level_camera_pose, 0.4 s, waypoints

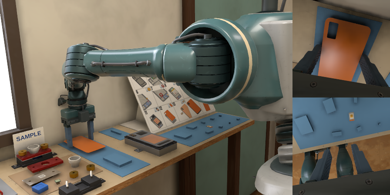R 233 275 1134, 1 100 0, 72 0 69, 40. L -249 398 1054, 0 100 0, 73 0 69, 75. Base. Camera 415, -1 23 97, 100 4 0
R558569534501600500572500569040 L438599514500600500573500569075 B500500500

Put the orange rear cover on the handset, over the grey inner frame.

L445593513500600500573500569073
